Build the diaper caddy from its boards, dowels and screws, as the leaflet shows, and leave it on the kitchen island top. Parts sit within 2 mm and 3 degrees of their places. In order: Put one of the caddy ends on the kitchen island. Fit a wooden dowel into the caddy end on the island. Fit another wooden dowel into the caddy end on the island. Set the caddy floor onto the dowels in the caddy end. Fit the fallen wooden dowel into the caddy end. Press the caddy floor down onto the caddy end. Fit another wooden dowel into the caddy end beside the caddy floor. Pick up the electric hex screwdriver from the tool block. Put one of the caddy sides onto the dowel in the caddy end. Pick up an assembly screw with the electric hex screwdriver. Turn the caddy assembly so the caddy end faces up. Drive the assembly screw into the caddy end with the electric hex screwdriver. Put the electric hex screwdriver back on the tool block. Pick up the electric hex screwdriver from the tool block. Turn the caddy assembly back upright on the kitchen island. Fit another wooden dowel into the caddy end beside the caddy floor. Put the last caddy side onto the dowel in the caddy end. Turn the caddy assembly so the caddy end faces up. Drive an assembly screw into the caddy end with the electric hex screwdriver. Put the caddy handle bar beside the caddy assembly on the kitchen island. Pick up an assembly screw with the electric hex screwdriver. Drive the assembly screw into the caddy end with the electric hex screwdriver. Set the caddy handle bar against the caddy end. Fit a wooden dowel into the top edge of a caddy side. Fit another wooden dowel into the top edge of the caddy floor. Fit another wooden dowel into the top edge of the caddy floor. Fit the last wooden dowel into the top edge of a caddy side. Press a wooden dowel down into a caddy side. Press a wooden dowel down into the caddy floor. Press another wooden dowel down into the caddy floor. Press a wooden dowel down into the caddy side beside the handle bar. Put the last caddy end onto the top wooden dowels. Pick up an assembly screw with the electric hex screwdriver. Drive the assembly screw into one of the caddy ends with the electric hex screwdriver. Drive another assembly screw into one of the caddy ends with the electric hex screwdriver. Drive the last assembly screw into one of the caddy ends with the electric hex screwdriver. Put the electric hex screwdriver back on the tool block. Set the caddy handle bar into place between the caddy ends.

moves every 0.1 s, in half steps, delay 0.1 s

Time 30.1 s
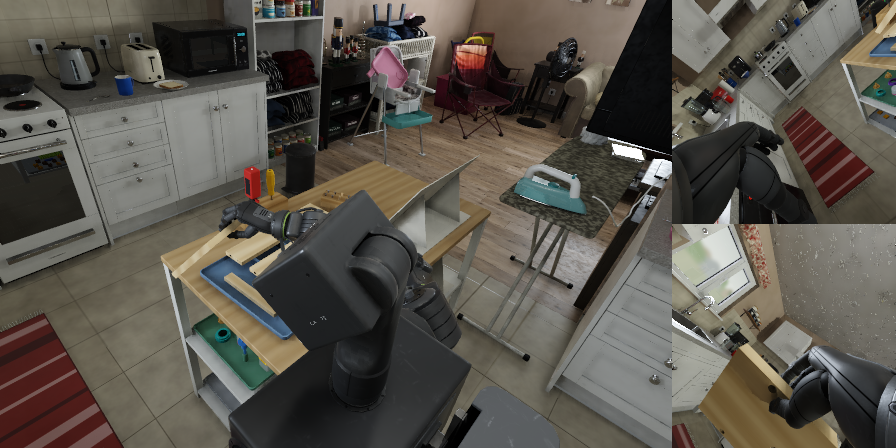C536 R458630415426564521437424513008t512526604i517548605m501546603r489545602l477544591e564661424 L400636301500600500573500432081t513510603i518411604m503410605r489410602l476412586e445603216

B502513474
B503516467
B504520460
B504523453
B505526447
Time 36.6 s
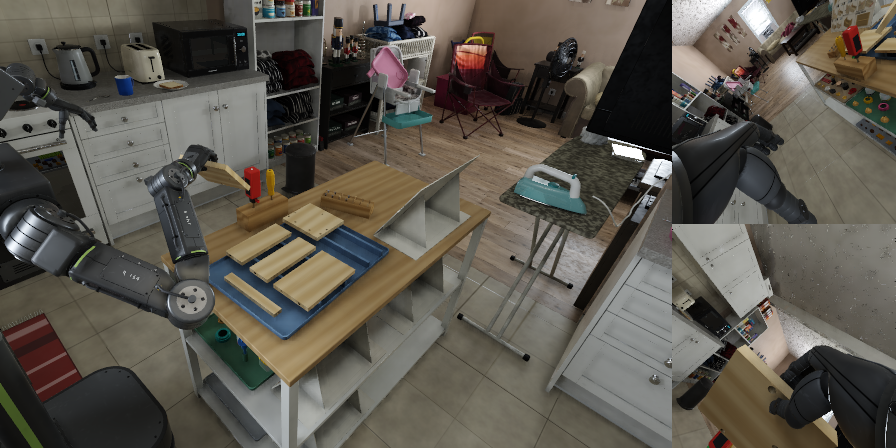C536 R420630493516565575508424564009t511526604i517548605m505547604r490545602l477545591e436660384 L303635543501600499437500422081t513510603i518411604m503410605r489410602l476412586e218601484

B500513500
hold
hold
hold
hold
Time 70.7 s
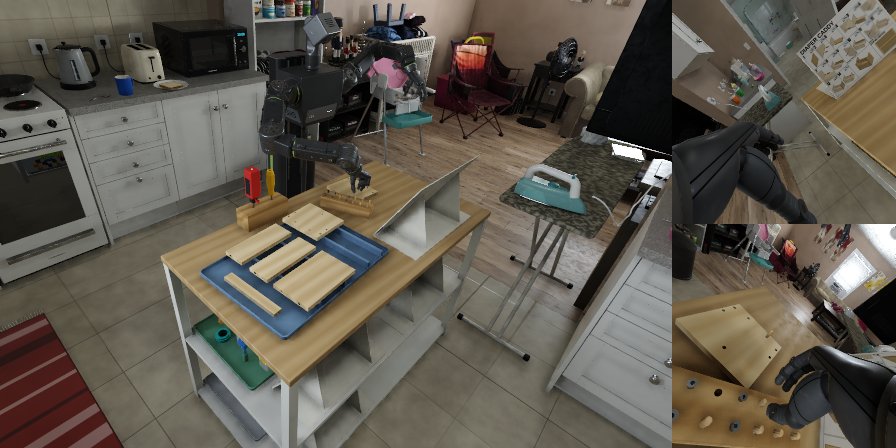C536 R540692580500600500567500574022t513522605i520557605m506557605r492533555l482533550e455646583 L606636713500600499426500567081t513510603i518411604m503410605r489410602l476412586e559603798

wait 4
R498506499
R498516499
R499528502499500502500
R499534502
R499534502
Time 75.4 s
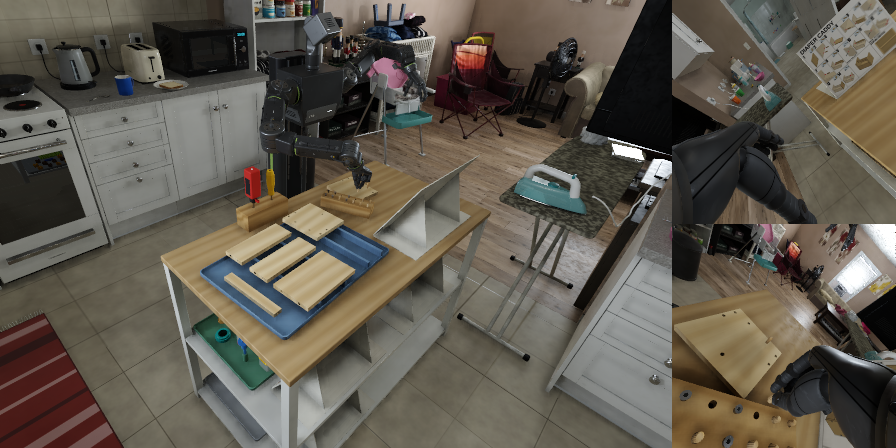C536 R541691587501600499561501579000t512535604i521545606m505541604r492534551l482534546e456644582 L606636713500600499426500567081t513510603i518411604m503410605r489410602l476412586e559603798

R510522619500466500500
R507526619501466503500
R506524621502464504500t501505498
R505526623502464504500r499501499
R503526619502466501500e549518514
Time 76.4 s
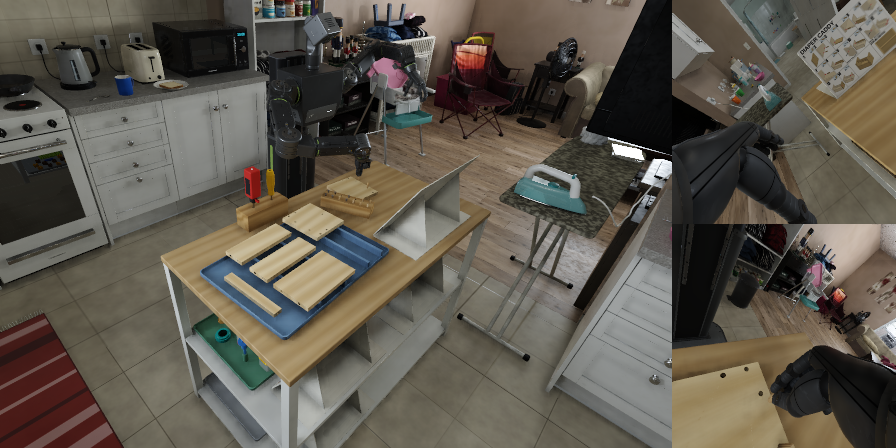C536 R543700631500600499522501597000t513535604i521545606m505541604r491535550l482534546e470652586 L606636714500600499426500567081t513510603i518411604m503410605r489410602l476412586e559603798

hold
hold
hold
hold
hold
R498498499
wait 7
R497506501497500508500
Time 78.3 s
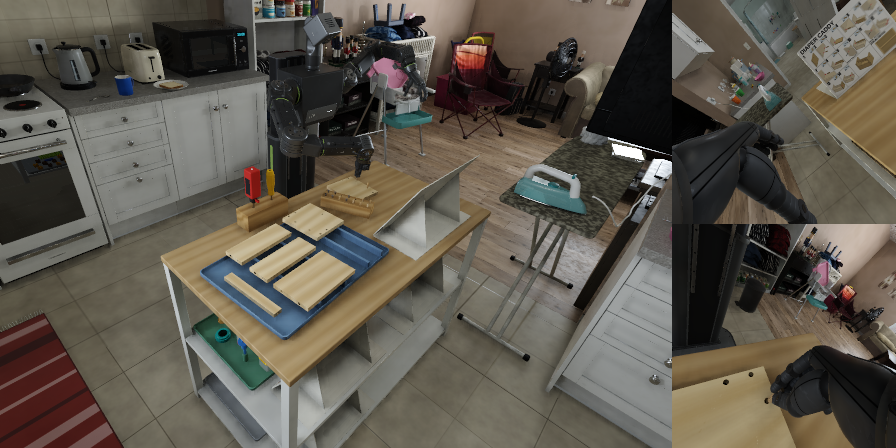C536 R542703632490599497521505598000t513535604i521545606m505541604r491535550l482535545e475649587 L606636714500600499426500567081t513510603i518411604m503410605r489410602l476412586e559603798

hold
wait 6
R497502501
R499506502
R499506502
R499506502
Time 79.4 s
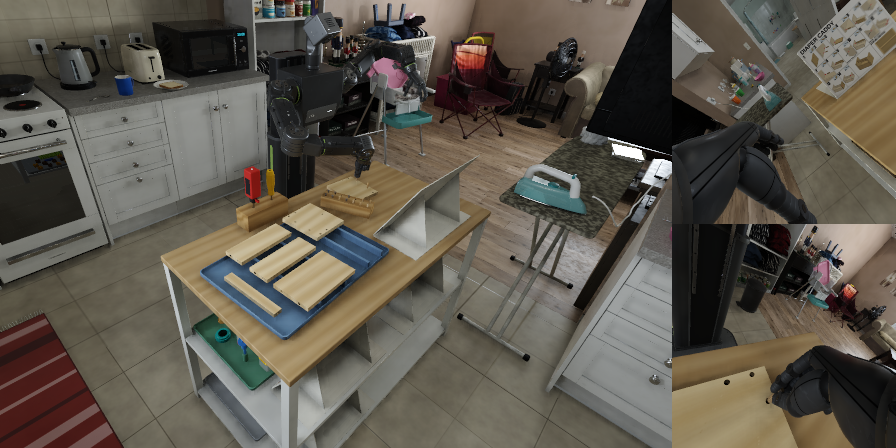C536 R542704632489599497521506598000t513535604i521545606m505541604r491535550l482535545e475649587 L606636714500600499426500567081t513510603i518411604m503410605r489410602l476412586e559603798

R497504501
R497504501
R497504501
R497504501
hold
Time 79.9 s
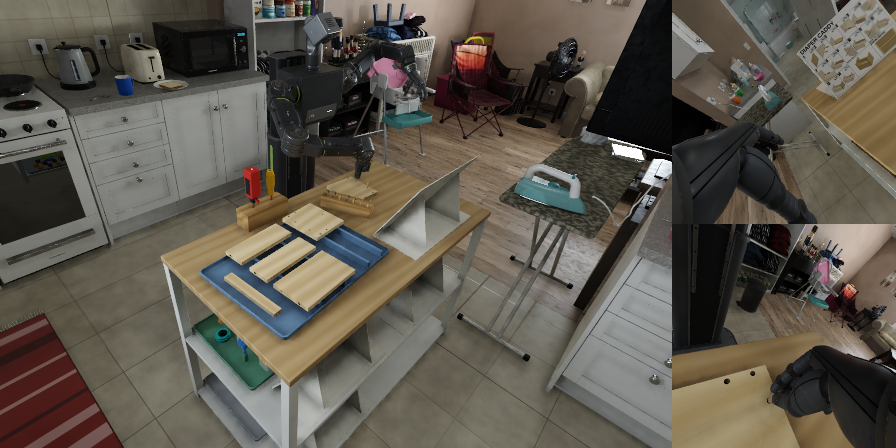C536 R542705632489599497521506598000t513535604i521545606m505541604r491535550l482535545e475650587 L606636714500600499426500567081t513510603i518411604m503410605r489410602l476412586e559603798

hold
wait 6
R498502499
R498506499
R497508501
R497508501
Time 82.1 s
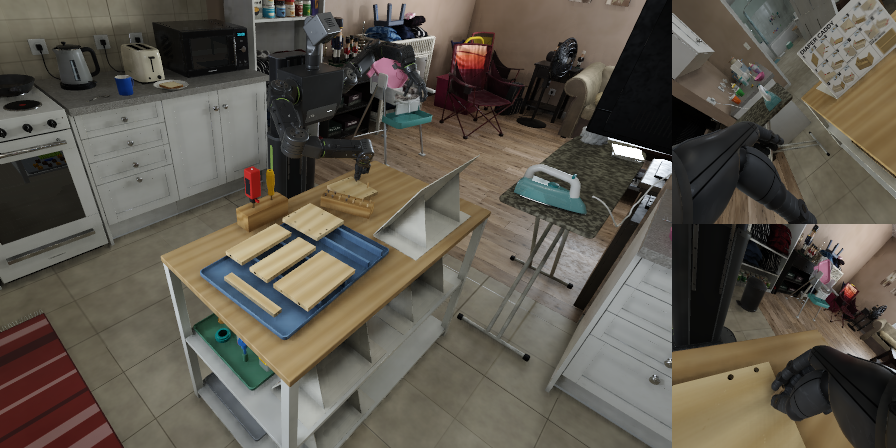C536 R542707632489599497521506598010t513528604i521552606m505549604r491535552l482534547e476651588 L606636713500600499426500567081t513510603i518411604m503410605r489410602l476412586e559603798

Ri498506499m500511501l500500501
Rr500500502l500500501
R497496501m501507502l500500501
R497480501i498499500m501505502l500500501
R497464501i498498500r500499501
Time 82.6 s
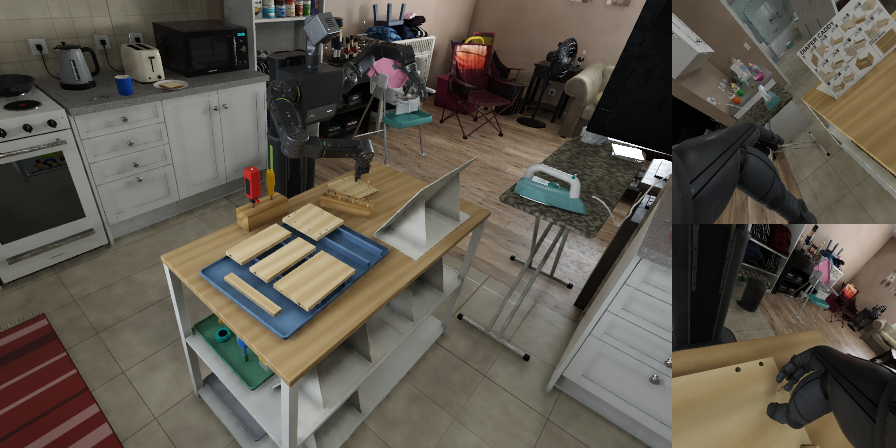C536 R542707632489599497521505598025t513522605i520561605m505559605r491535554l481534548e475650588 L606636714500600499426500567081t513510603i518411604m503410605r489410602l476412586e559603798

R497456501i499496500m501501501l501500501
R497458501i499496500e505470493
R498472499i499496500m502497500
Rm502496500l500499501
Rm501495499
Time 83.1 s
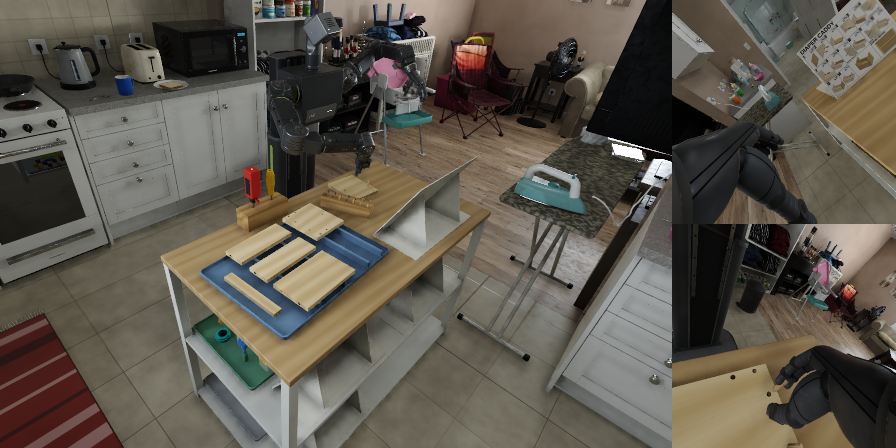C536 R542699632490599496521506598024t513522605i519556605m505562607r491534555l482534549e476646586 L606636714500600499426500567081t513510603i518411604m503410605r489410602l476412586e559603798

R497498501m501494499
Rm501494498
Ri500503501m501493498
hold
Rt500499500i501505501m500497499
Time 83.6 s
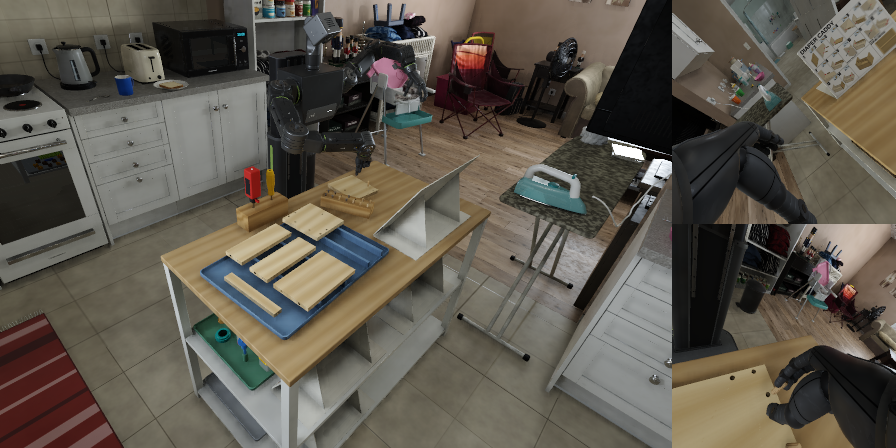C536 R542699632489599497521506598021t513522605i520553605m506559606r491534555l482533550e476646586 L606636714500600499426500567081t513510603i518411604m503410605r489410602l476412586e559603798

Rt500492501i500512502m500503500r500499504l501500501
Rt500481501i499520502m499515501r500501522l501498511
Rt500472500i498528500m499525501r498523543l499508532
Rt500474498i498523498m499522501r497551542l496535539
Ri499515497m499518498r497551526l493552526
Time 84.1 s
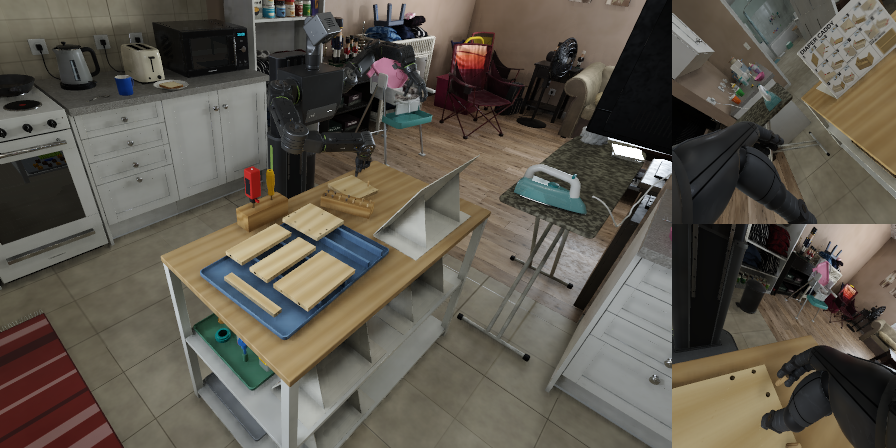C536 R542699632489599497521506598064t513501606i520579607m504576607r490541588l483533571e476646586 L606636714500600499426500567081t513510603i518411604m503410605r489410602l476412586e559603798

Ri497507498m500511497r500532507l495545507
Rm500509497r501514499l499525496
Ri497502499m501506498r501508498l500511495
Ri497502499m501504499
hold
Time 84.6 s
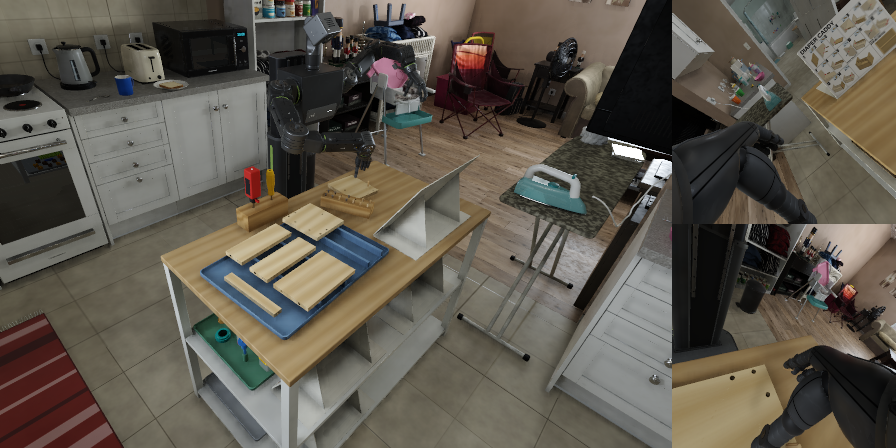C536 R542699632489599497521506598080t513490603i519589604m502592604r489588602l477586587e476646586 L606636714500600499426500567081t513510603i518411604m503410605r489410602l476412586e559603798

Rm502500500r500501500
Ri498502499m502498501
Rm502497501
R499496512504500498500t500510501i499495500m502491501r500493500l500494503
R506490533513498492500t500516501i500490501m501485501r500488500l500490504
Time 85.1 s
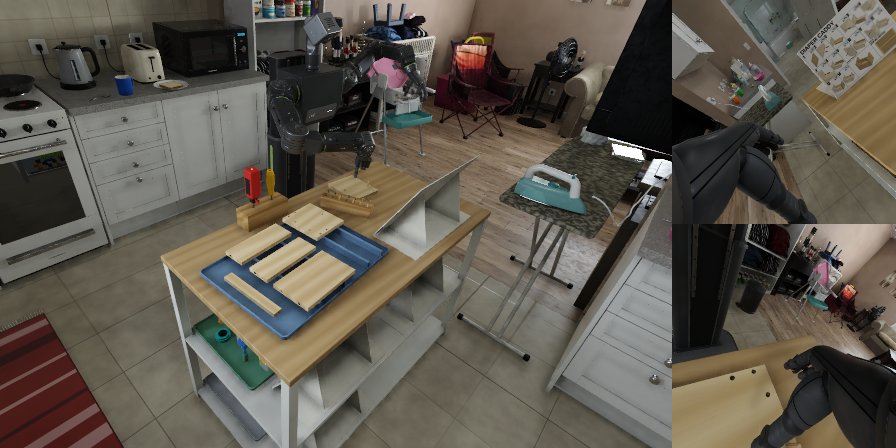C536 R542699632489599497521505598080t513490603i518588605m502593604r490590602l477585587e476646586 L606636714500600499426500567081t513510603i518411604m503410605r489410602l476412586e559603798

R509482547526504484500t500515501i500489500m501486501r500488500l500489504
R505478545540518474500t500512500m501487501r500488500l500490502
R487480515546536469500t500505500i499493499m501488500r500489500
R465492476543552466500t500506500i499496500m501488500r500495500
R442500443537562467500i499495500m501495500r500495500e325522489
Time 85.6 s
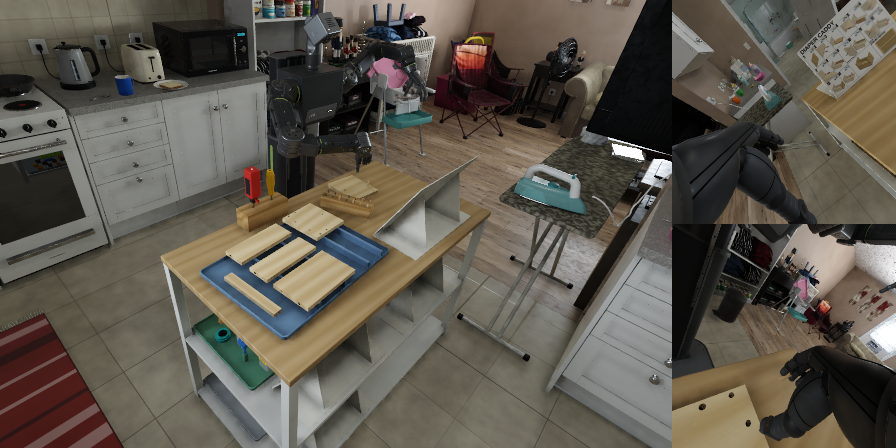C536 R544695640506598519531480593053t513508604i518573605m502574605r490571602l477570592e463653585 L606636714500600499426500567081t513510603i518411604m503410605r489410602l476412586e559603798

R426506424531568466500t500501500i499500500e311508503
R415506419528568463500t500505500i499497500m501500500e304494520
R409506420525570461500t500506500i499496500m501499500
R415506429518562466500
R432506443512548476500t500504500i499496500m501497500
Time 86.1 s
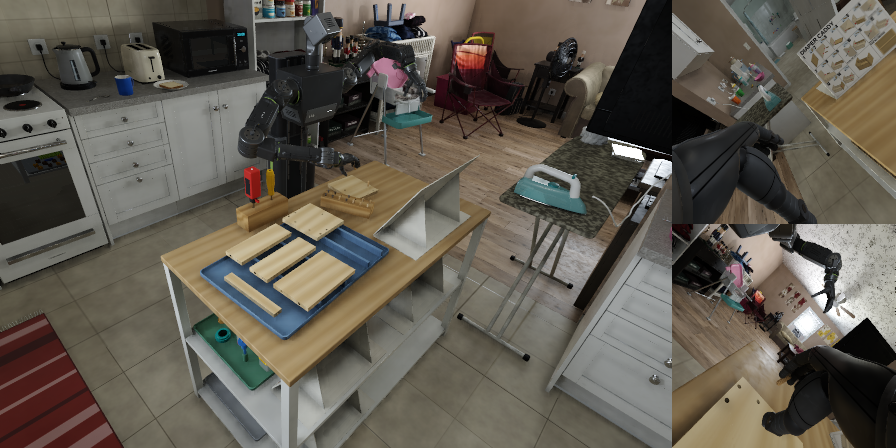C536 R529696625544585528560449561042t513514605i518568606m502570606r490568602l477570592e423652590 L606636713500600499426500567081t513510603i518411604m503410605r489410602l476412586e559603798

R450506460506534485500t500496500i499500500
R461504468505526489500
R464504475504524491500
R465502476505524489500i499502500
R462502478505524489500m502498499
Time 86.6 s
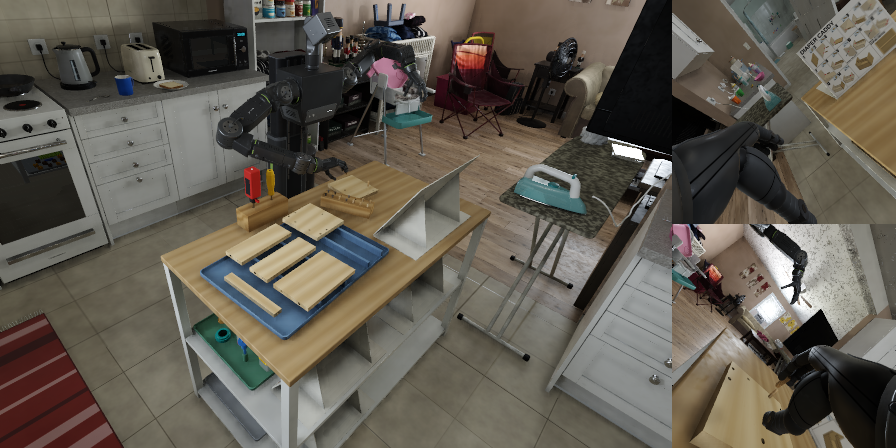C536 R519696617559578520567439543043t513512605i518566606m502568606r490568602l477570592e410649596 L606636713500600499426500567081t513510603i518411604m503410605r489410602l476412586e559603798

R457502475505526489500
R452504471505528489500i498502499
R448504469505532489500
R448504469505532489500
R435504464510542485500i498500500e431556628
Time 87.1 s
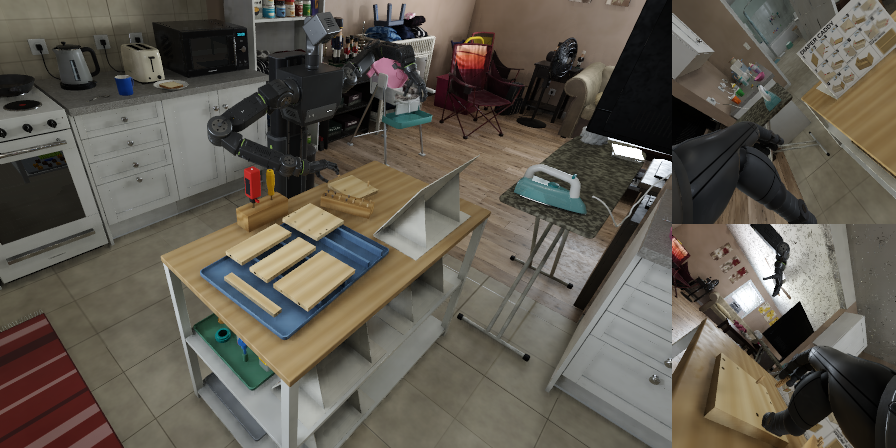C536 R511696610568572510568432526044t513511605i518569605m503567605r490568602l477570592e396655610 L606636713500600499426500567081t513510603i518411604m503410605r489410602l476412586e559603798

R414502455512554479500i498499500e428574681
R392502449514568476500i498498500e441584729
R379500450515574474500m502501501e472580751
R373502458515574479500i498497500e506566745
R370504466514570483500m502502501e534550728
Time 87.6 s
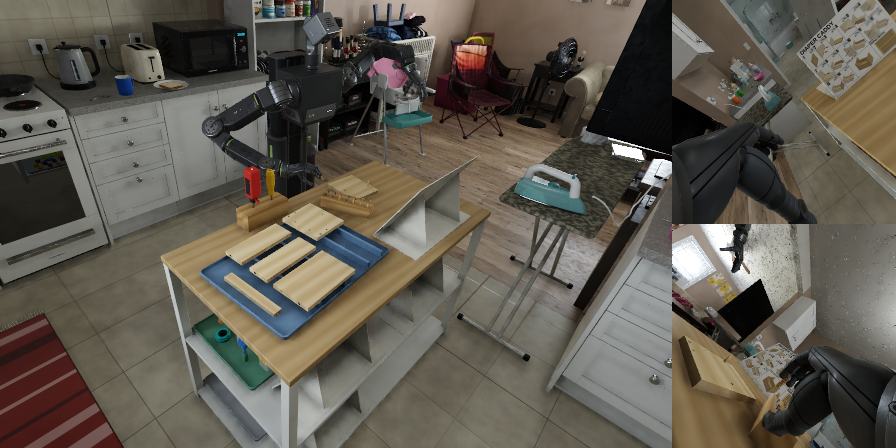C536 R491696600578561485560421491043t513511605i518570605m503566605r490568602l477570592e387670654 L605635714500600499426500567081t513510603i518411604m503410605r489410602l476412586e559603798

R369506475509564494500i498497500e548528698
R367508485507556505500i498497500e547504664
R382508494504542512500m502503500e539490622
R405506500503530514500i498496500
R440506502500518510500
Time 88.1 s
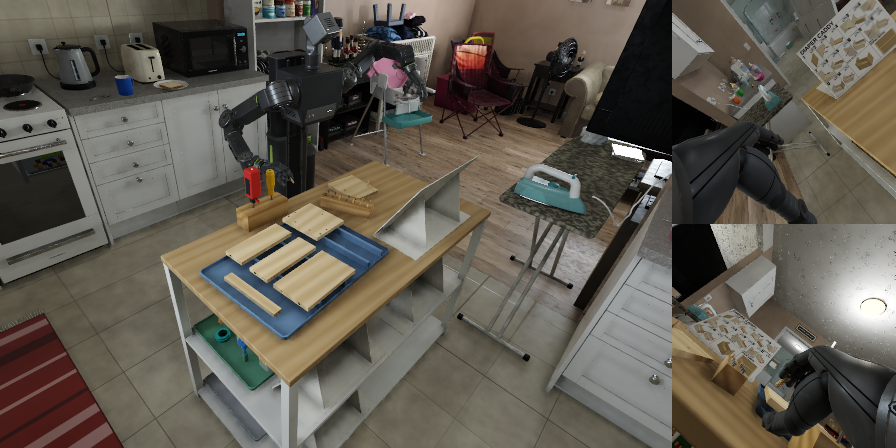C536 R463697595566562457551422464043t513511605i518569605m503566605r490568602l477570592e394670687 L606636714500600499426500567081t513510603i518411604m503410605r489410602l476412586e559603798

R470504501
hold
Rm502502501
Ri497498500
Ri497500500
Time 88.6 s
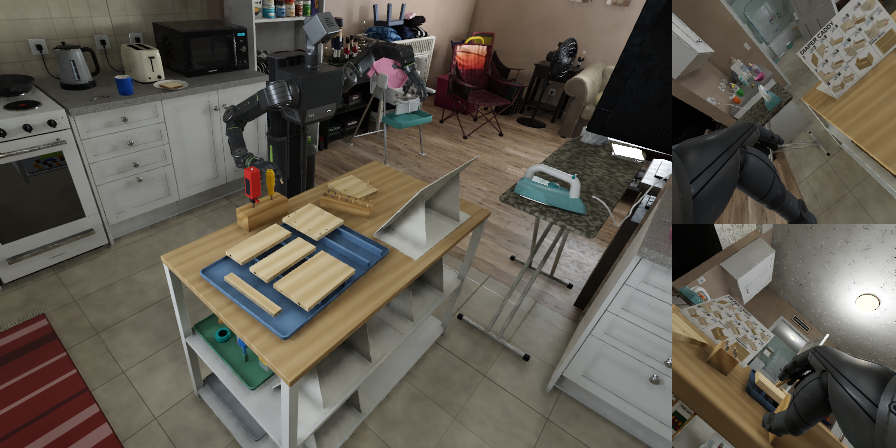C536 R457697595561564454551423461043t513511605i518564605m503571606r490568602l477570592e396670690 L606636714500600499426500567081t513510603i518411604m503410605r489410602l476412586e559603798

Ri498502500m502498499
Ri499504500m501496499
R501502498i499506500
Ri499507500m501494499
R501502498i500507501m501493499
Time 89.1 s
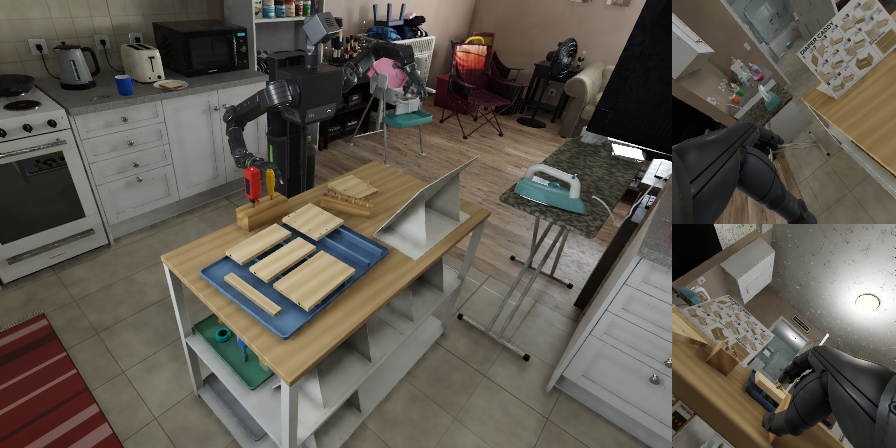C536 R457698595561564454551423461043t513511605i516563605m504573606r490568602l477570592e396670690 L606636714500600499426500567081t513510603i518411604m503410605r489410602l476412586e559603798

Ri500507501m501492499
Ri500507500m501492499
Ri501501500m499499500
Ri501498499m499502500
Ri501497500 B500498500
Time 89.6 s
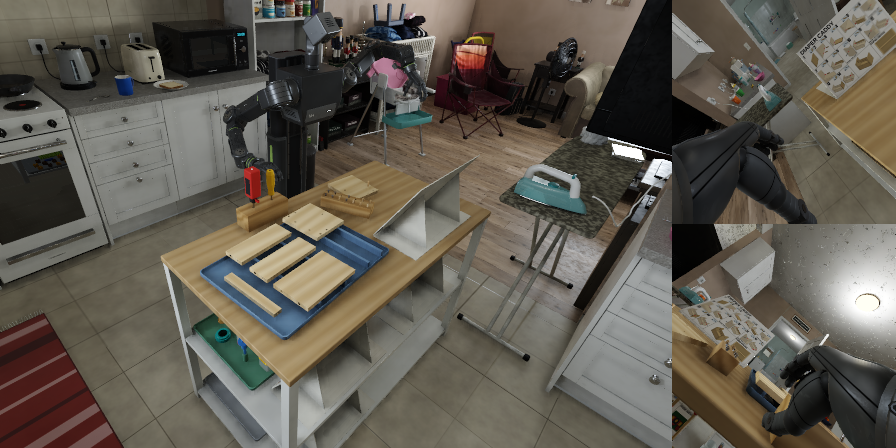C536 R458698595561564454551423461043t513511605i517570606m504565605r490568602l477570592e396670690 L606636714500600499426500567081t513510603i518411604m503410605r489410602l476412586e559603798

B500495500
Rm500501500 B499489500
B499484500
B499478500
B499473500
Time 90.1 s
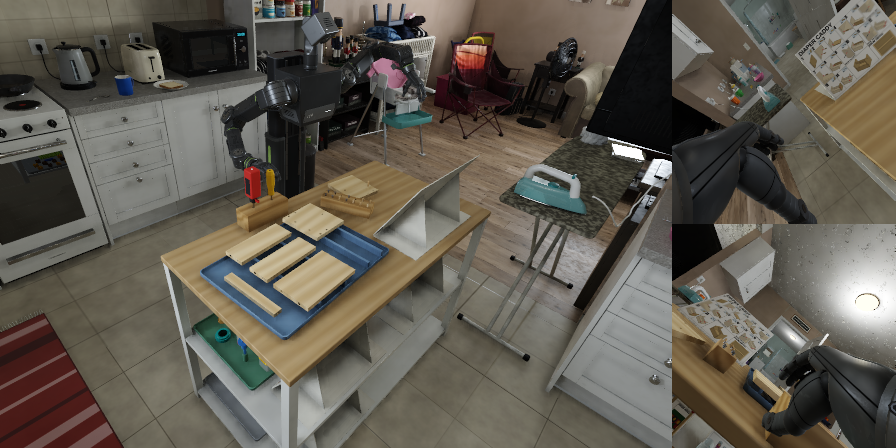C536 R454698592561564454551423461043t513511605i518567605m504567605r490568602l477570592e391670685 L602636710500600499426500567081t513510603i518411604m503410605r489410602l476412586e555603793

B498468500
B498464500
B497459500
B497455500
B497450500
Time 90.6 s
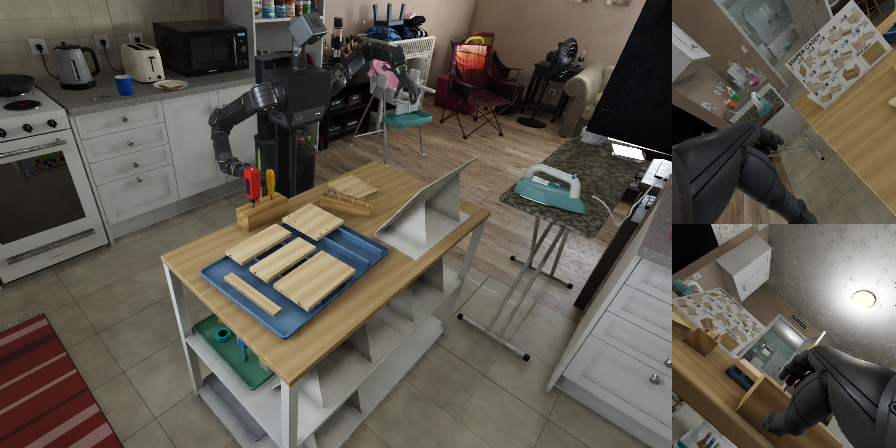C536 R441698579561564454551423461043t513511605i518567605m504567605r490568602l477570592e377670672 L589636697500600499426500567081t513510603i518411604m503410605r489410602l476412586e540603780

B497446500
B497442500
B497439500
B496436500
B496433500
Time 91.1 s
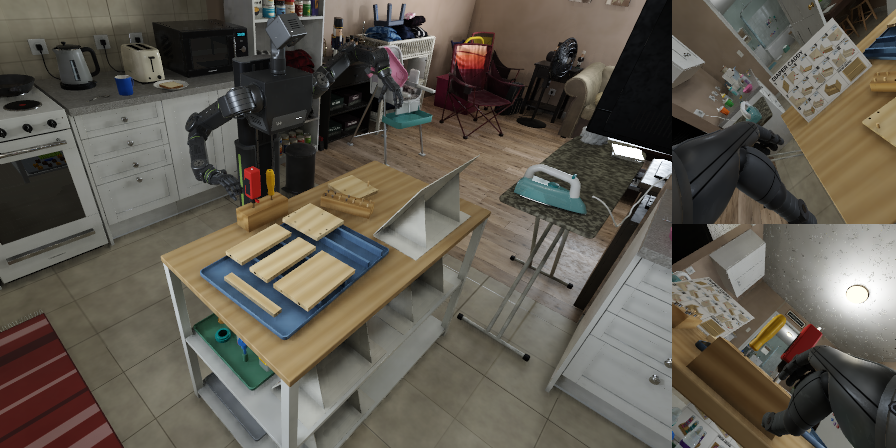C536 R420698558561564454551423461043t513511605i518567605m503567605r490568602l477570592e355670650 L568636676500600499426500567081t513510603i518411604m503410605r489410602l476412586e519603758

B496431500
B496428500
B496426499
B496425500
B496424500
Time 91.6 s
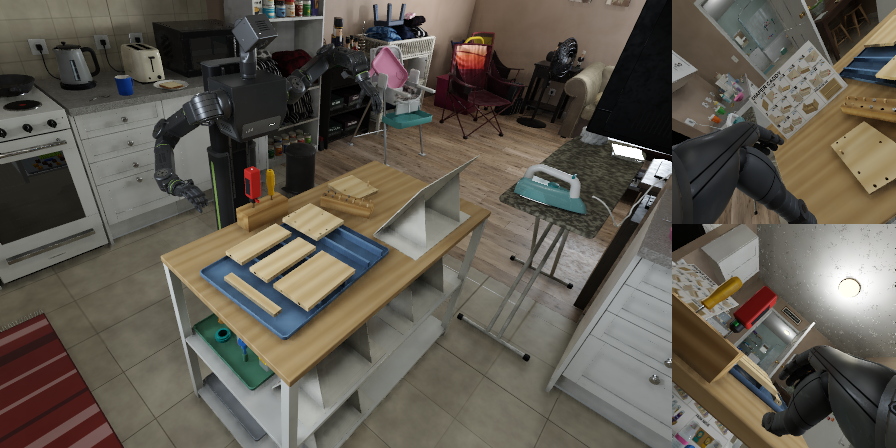C536 R393698531561564454551423461043t513511605i518567605m503567605r490568602l477570592e328670623 L541636650500600499426500567081t513510603i518411604m503410605r489410602l476412586e492603731

B495423500
B495423500
B495423500
B496423500
B496423500
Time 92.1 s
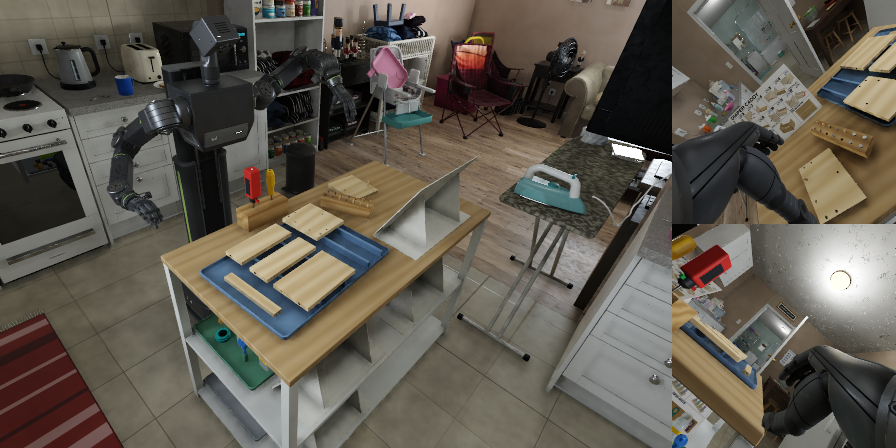C536 R364698503561564454551423461043t513511605i518567605m504567605r490568602l477570592e299670595 L512636622500600499426500567081t513510603i518411604m503410605r489410602l476412586e463603703

B496424500
B496426499
B496428499
B496430500
B496432500
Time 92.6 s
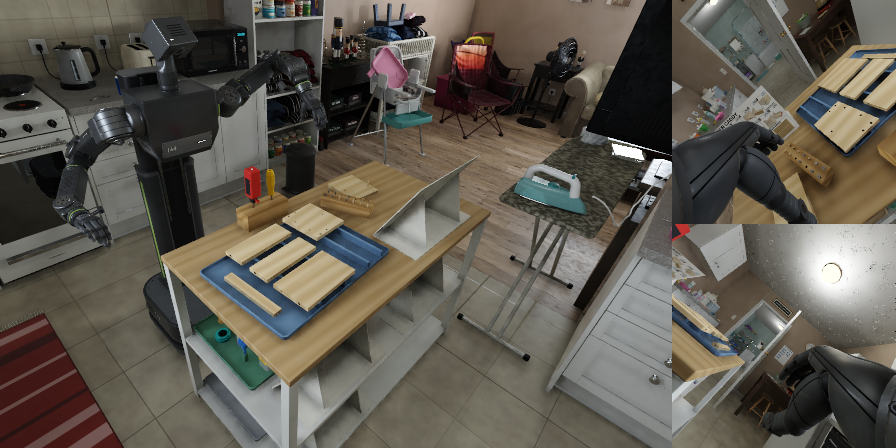C536 R336698475561564454551423461043t513511605i518567605m504567605r490568602l477570592e272670568 L484636594500600499426500567081t513510603i518411604m503410605r489410602l476412586e435603676

B496435500
B496439500
B497442500
B497445500
B497449500
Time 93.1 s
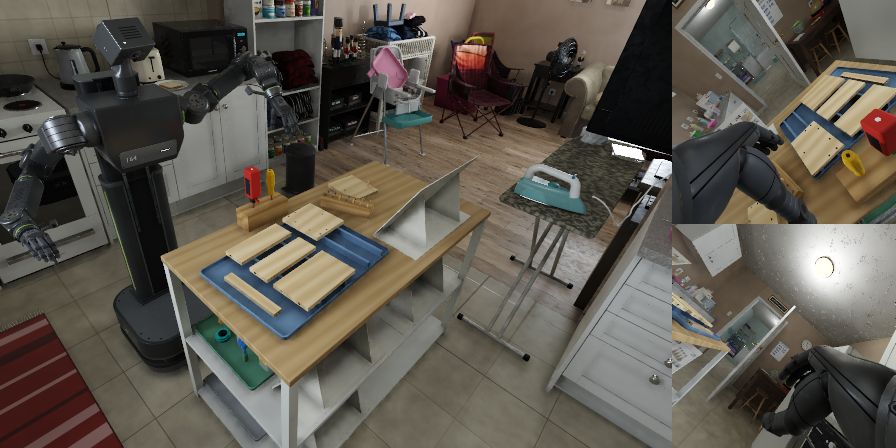C536 R312698453561564454551423461043t513511605i518567605m503567605r490568602l477570592e249670546 L461635571500600499426500567081t513510603i518411604m503410605r489410602l476412586e413603653

B497454500
B498458500
B498463500
B498468500
B498473500
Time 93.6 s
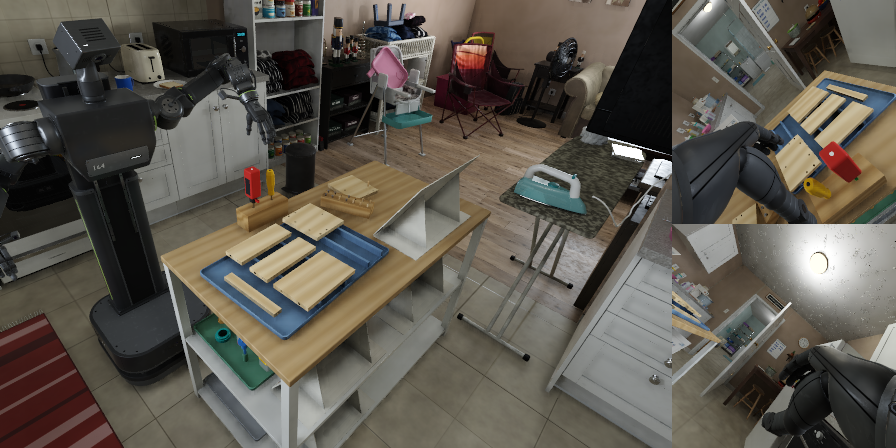C536 R296698437561564454551423461043t513511605i518567605m504567605r490568602l477570592e234670531 L445635555500600500426500567081t513510603i518411604m503410605r489410602l476412586e397603638

B499477500
B499482500
B499488500
B500494500
B500497501
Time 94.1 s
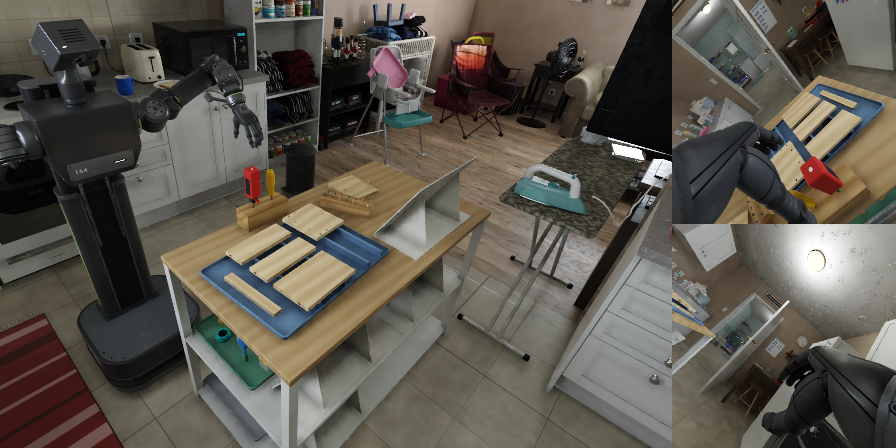C536 R289698430561564454551423461043t513511605i518567605m504567605r490568602l477570592e228670525 L437635548500600500426500567081t513510603i518411604m503410605r489410602l476412586e391603633

B500496505
B500493512
B501489520
B502485527
B502481533
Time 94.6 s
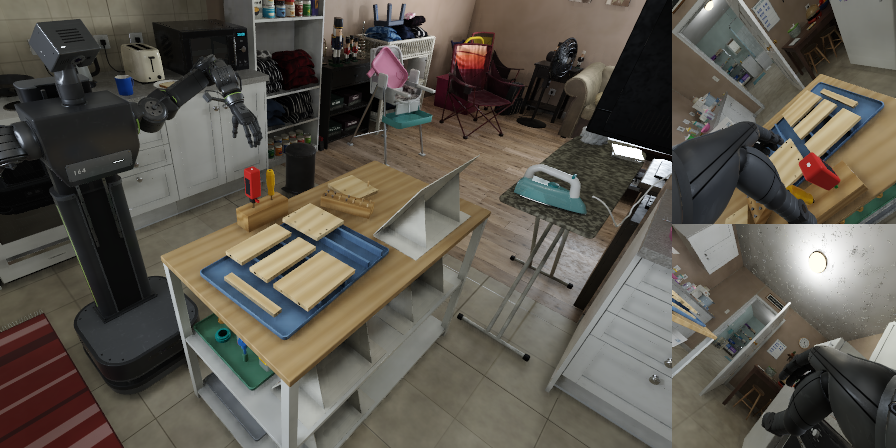C536 R292698427563564456553423463043t513511605i518567605m503567605r490568602l477570592e226670517 L435636551500600499423500564081t513510603i518411604m503410605r489410602l476412586e384603633

B503477540
B503474547
B504470553
B504467558
B505464563
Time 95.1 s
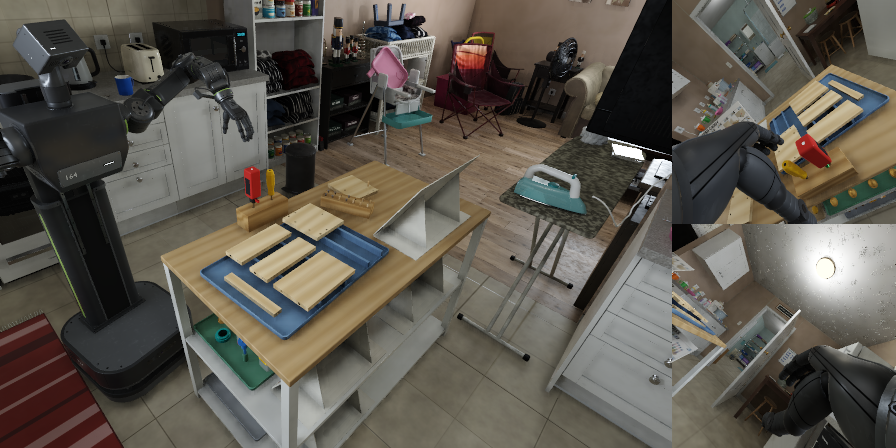C536 R304698415569564467558423472043t513511605i518567605m504567605r490568602l477570592e224670492 L425636561500600499414500551081t513510603i518411604m503410605r489410602l476412586e359603633

B505461568
B506457573
B506454577
B506454579
B507453582
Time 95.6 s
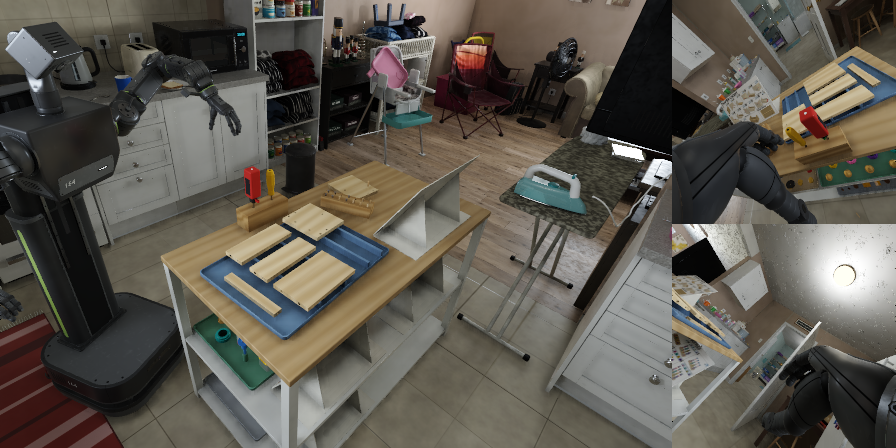C536 R327697400575564486563423488043t513511605i518567605m504568605r490568602l477570592e229670453 L406636573500600499404500527081t513510603i518411604m503410605r489410602l476412586e319601625

B508453584
B509452586
R504504501499500502500 B509452587
R495504497 B508451588
B508451587
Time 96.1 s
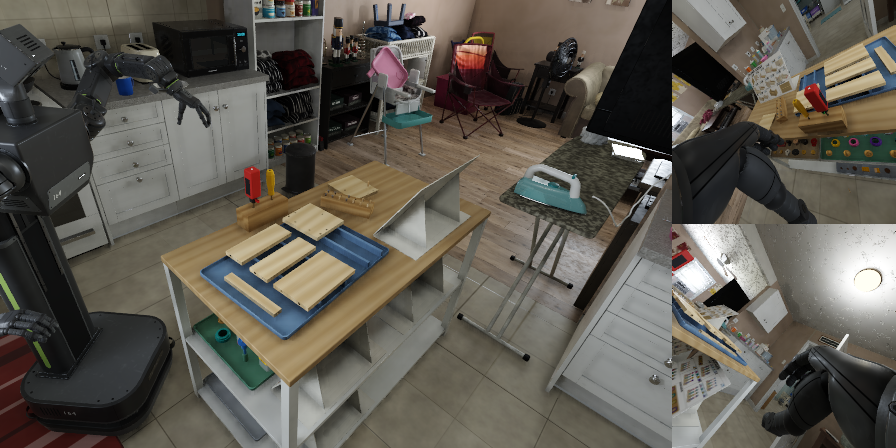C536 R357697391576564510564423508043t513511605i518567605m504568605r490568602l477570592e249670411 L380636580500600499400500496081t513510603i518411604m503410605r489410602l476412586e281602603

B508451587
B507451586
B506451586
B506453581
B506456578
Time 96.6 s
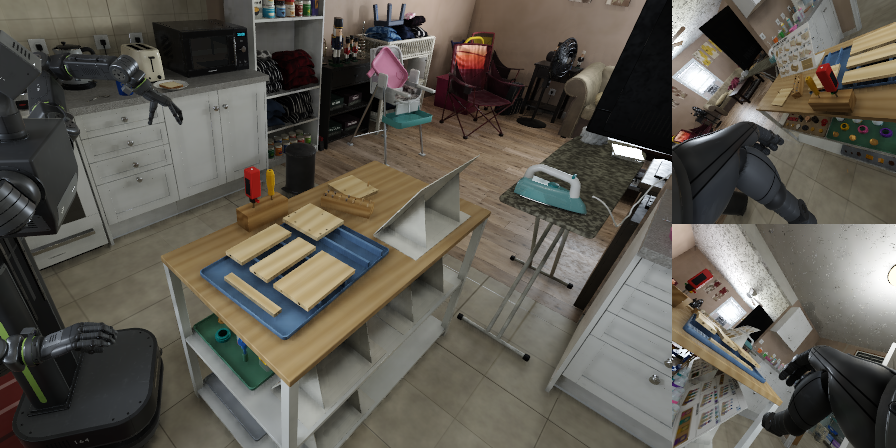C536 R390698391569565533559424528043t513511605i518567605m504568605r490568602l477570592e276669381 L354635576500600499406500465081t513510603i518411604m503410605r489410602l476412586e247602566

L490502500 B506458574
L498502496 B507460570
B506462566
B505465561
L487500498502502501500 B504469556
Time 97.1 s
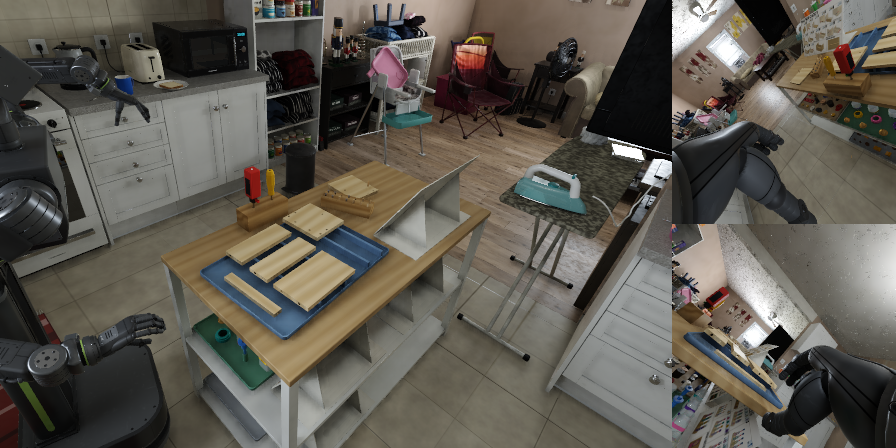C536 R415698399558565549549424542043t513511605i518567605m504568605r490568602l477570592e307669361 L332635569501600499419500442081t513510603i518411604m503410605r489410602l476412586e233602533

B504472550
L491502499 B503475544
B502478537
B502482531
B501487524
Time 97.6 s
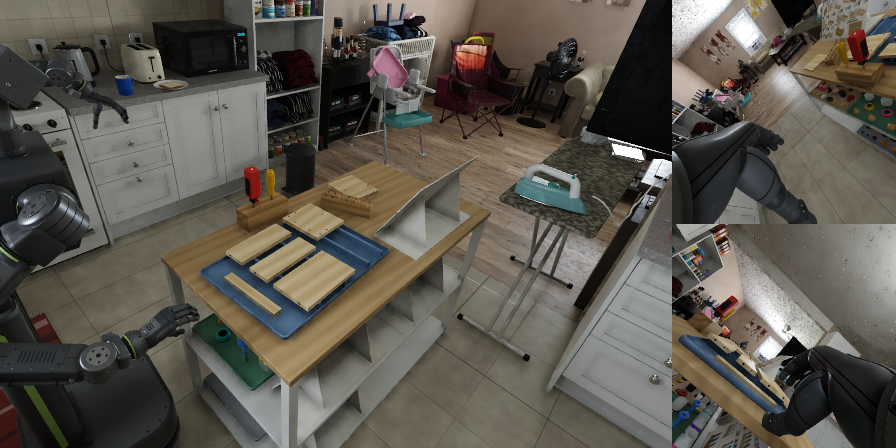C536 R429697408550564558542424549043t513511605i518567605m504568605r490568602l477570592e328669352 L319635562501600499429500429081t513510603i518411604m503410605r489410602l476412586e228602511

B501491517
B500495510
hold
hold
hold
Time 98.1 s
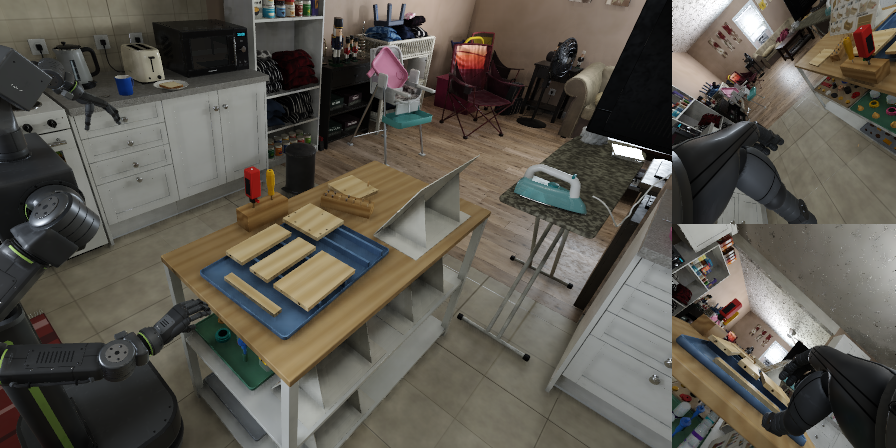C536 R433697411547564560539424551043t513511605i518567605m504568605r490568602l477570592e333669351 L315635560501600499432500426081t513510603i518411604m503410605r489410602l476412586e227602506

hold
hold
R498502496
Re521524505
Re512548532
Re505568559
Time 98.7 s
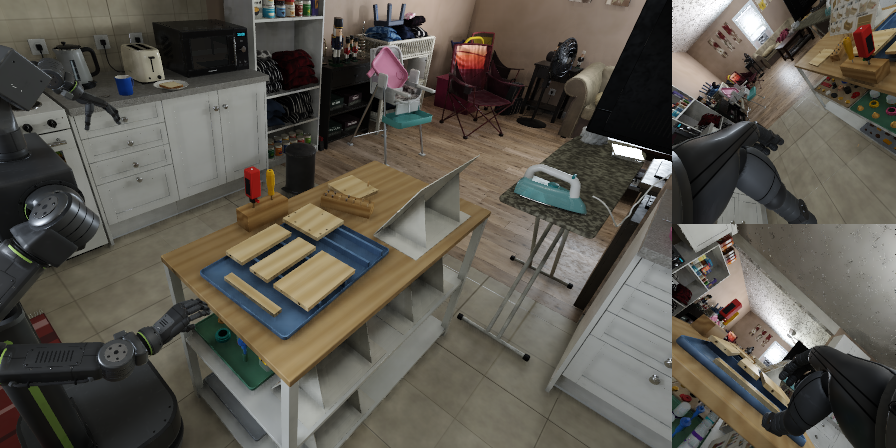C536 R432697411547564560539423551043t513511605i518567605m504568605r490568602l477570592e331671354 L315635560501600499432500426081t513510603i518411604m503410605r489410602l476412586e227602506

R501504496500500500500e506576575
Re511578586
Re517570577
R498506496
hold
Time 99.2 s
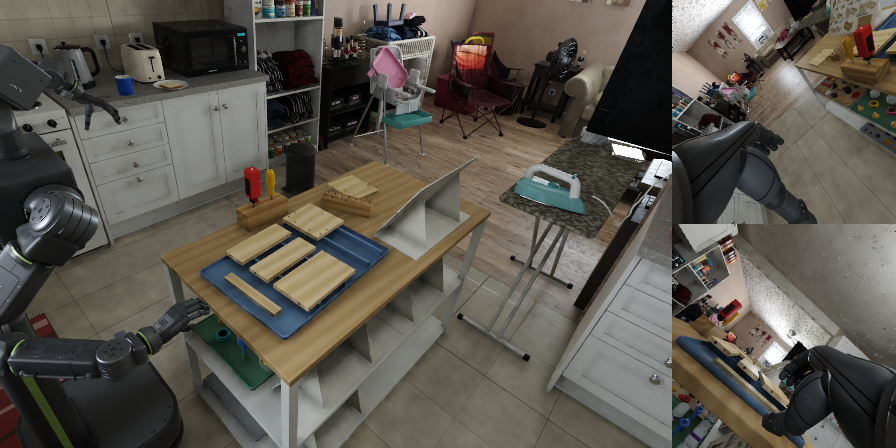C536 R433697411547564560539423551043t513511605i518567605m504568605r490568602l477570592e329684372 L315635560501600499432500426081t513510603i518411604m503410605r489410602l476412586e227601506

hold
hold
R520504506e543512469
R545502519e573508441
R577500536e608514424
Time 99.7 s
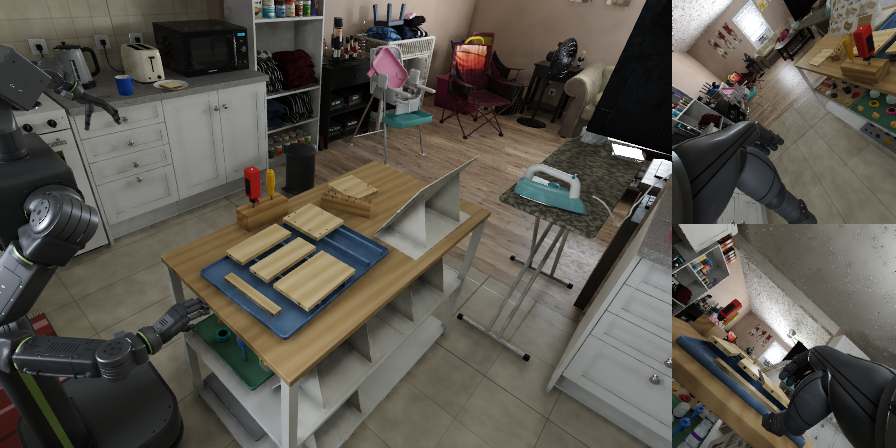C536 R434697412547564560539423551043t513511605i518567605m504568605r490568602l477570592e332685369 L315635560501600499432500426081t513510603i518411604m503410605r489410602l476412586e227602506

R596498547e637520429
R611496555e659524440
R614496557e669522456
R615494558500502500500e675520473
R615494558e675514490
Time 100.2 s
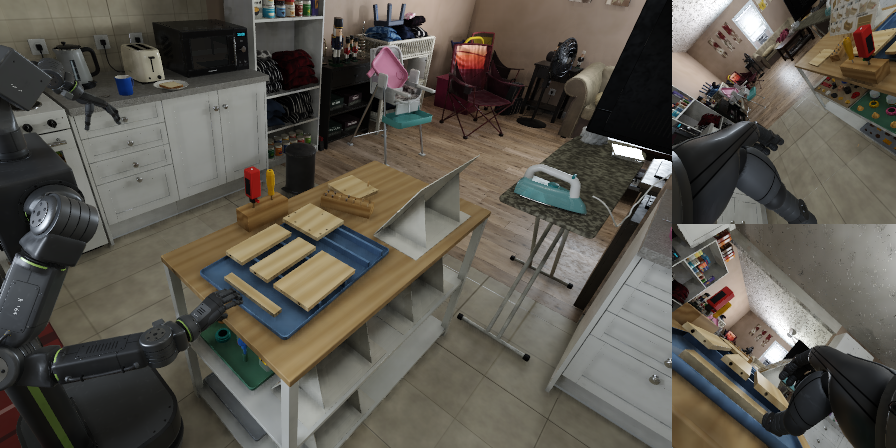C536 R456696423546564561539423551043t513511605i518567605m504568605r490568602l477570592e357688359 L315635560501600499432500426081t513510603i518411604m503410605r489410602l476412586e227601506

R617492556e675508504
R615494555e667502518
R602494549e650498526
R584496541e626494532
R560496529e599494529
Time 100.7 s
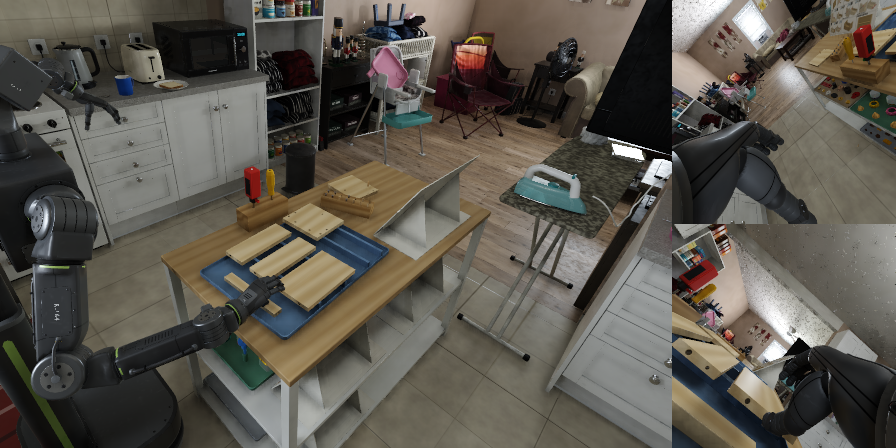C536 R480694435547564561539424551043t513511605i518567605m504568605r490568602l477570592e384690361 L316635560501600499432500426081t513510603i518411604m503410605r489410602l476412586e227602506

R541498518e577494526
R522500508e556496521
Re542496517
R501502498
hold
